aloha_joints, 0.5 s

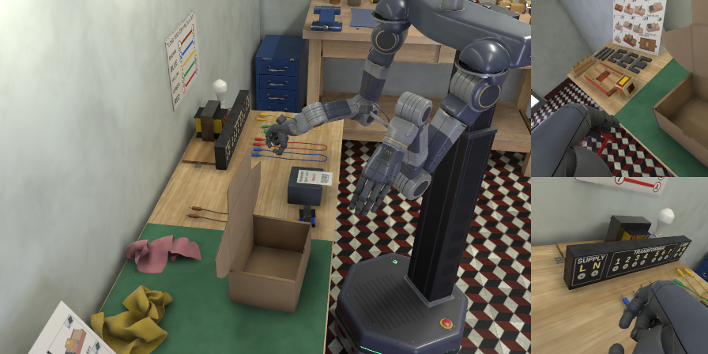R joints 44 14 -67 100 -33 -97 104, 472 -257 110, 34 -3 -94, 14 -99 9, 9, tips 18 30 106, 18 64 108, 6 44 74, -10 40 66, -22 39 60. L joints -1 34 20 123 -15 -116 13, 448 303 305, 13 -17 -98, -78 -63 0, 96, tips 15 12 123, 21 -106 124, 4 -106 125, -13 -107 122, -28 -104 102. Torso joints 667. Base. Camera 1038 1193 1089, -29 -77 -57, -93 36 -1
[-0.023, 0.596, 0.341, 2.150, -0.257, -2.016, 0.229, 1.00, 0.015, 0.012, 0.123, 0.021, -0.106, 0.124, 0.004, -0.106, 0.125, -0.013, -0.107, 0.122, -0.028, -0.104, 0.102, 0.763, 0.242, -1.161, 1.738, -0.576, -1.693, 1.814, 0.09, 0.018, 0.030, 0.106, 0.018, 0.064, 0.108, 0.006, 0.044, 0.074, -0.010, 0.040, 0.066, -0.022, 0.039, 0.060, 0.667, 0.000, 0.000, 0.000]

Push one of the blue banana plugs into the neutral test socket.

[-0.023, 0.595, 0.341, 2.151, -0.257, -2.016, 0.229, 1.00, 0.015, 0.012, 0.123, 0.021, -0.106, 0.124, 0.004, -0.106, 0.125, -0.013, -0.107, 0.122, -0.028, -0.104, 0.102, 0.628, 0.370, -0.961, 1.540, -0.470, -1.904, 2.301, 0.09, 0.017, 0.030, 0.105, 0.017, 0.064, 0.108, 0.007, 0.043, 0.074, -0.009, 0.040, 0.066, -0.021, 0.039, 0.060, 0.667, 0.000, 0.000, 0.000]
